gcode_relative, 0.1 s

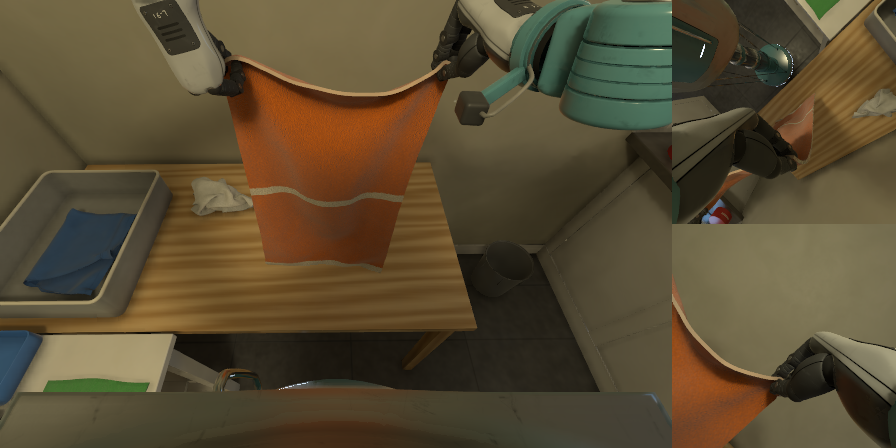R 474 -139 659, 58 12 -81, 79 15 59, 0, tips 16 38 125, 22 50 125, 3 46 125. L 473 142 659, 84 -9 -54, 55 21 81, 0, tips 14 -38 125, 22 -47 125, 3 -50 125. Base. Head 0 54. Camera 86 0 848, 58 0 -81, 0 -100 0

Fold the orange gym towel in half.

T1 G91 G1 X-1.9 Y-1.6 Z-1.4 A0.2 B-1.2 C0.2 S0.0
T2 G91 G1 X-1.7 Y1.3 Z-1.6 A0.4 B-1.1 C-0.3 S0.0
